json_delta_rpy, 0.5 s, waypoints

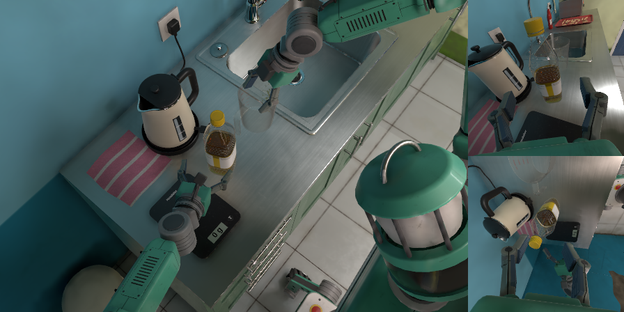R 510 -222 332, 30 29 -91, -91 39 -17, 60. L 536 -47 198, 34 -86 -38, -93 -36 0, 102. Base. Camera 184 277 1182, 29 -35 -89, -81 -59 -2

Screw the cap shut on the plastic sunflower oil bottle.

{"right": {"position": {"x": -0.5, "y": -2.3, "z": 0.3}, "rotation": {"roll": 0.0, "pitch": 0.3, "yaw": 0.0}}, "left": {"position": {"x": 0.9, "y": -0.3, "z": -0.6}, "rotation": {"roll": -0.5, "pitch": -0.2, "yaw": -0.3}}, "base": {"forward": 0.0, "left": 0.2, "turn_left": 0.0}}
